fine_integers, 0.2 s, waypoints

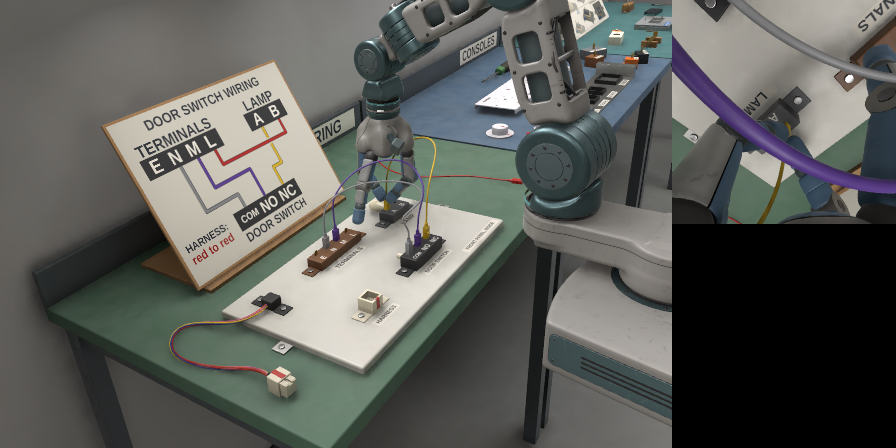R 558 43 66, 1 0 -100, 99 17 1, 0, tips 0 -7 155, 98 0 156, 0 11 156, -97 0 155. Base. Camera -186 862 601, 65 -60 -47, -70 -71 -8
55836,4266,6584,20240,23923,33,0,0,-719,15504,9806,0,15586,0,1091,15568,-9735,0,15541,0,0,0

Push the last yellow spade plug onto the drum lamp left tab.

55720,4149,5214,20301,23985,-82,33,0,641,14749,9758,0,15612,0,-1310,14069,-9745,0,15533,1,0,-1
